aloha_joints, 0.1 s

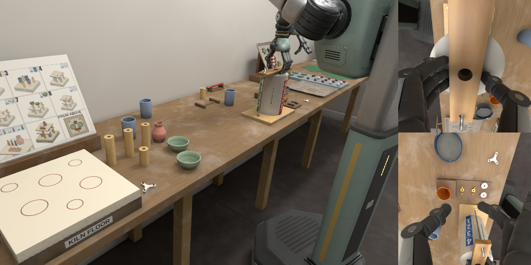R joints 129 37 -130 102 -70 27 -54, 542 -255 285, 0 0 -100, -92 -39 0, 42, tips 0 -31 145, 23 98 133, 0 29 147, -23 100 132. L joints 118 10 -109 115 -66 20 29, 404 -5 236, -2 0 -100, 97 24 -2, 50, tips 0 34 145, 23 -33 147, 0 -33 147, -23 -33 147. Torso joints 755. Base. Camera -524 1062 536, 74 -51 -44, -54 -84 5
[2.057, 0.173, -1.904, 2.015, -1.144, 0.349, 0.509, 0.39, 0.000, 0.034, 0.145, 0.023, -0.033, 0.147, 0.000, -0.033, 0.147, -0.023, -0.033, 0.147, 2.258, 0.645, -2.265, 1.778, -1.221, 0.469, -0.948, 0.34, 0.000, -0.031, 0.145, 0.023, 0.098, 0.133, 0.000, 0.029, 0.147, -0.023, 0.100, 0.132, 0.755, 0.000, 0.000, 0.000]

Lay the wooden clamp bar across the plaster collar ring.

[2.055, 0.173, -1.905, 2.012, -1.144, 0.351, 0.507, 0.53, 0.000, 0.045, 0.145, 0.023, -0.040, 0.147, 0.000, -0.040, 0.147, -0.023, -0.040, 0.147, 2.258, 0.645, -2.265, 1.777, -1.221, 0.469, -0.948, 0.34, 0.000, -0.031, 0.145, 0.023, 0.102, 0.129, 0.000, 0.029, 0.147, -0.023, 0.104, 0.128, 0.755, 0.000, 0.000, 0.000]
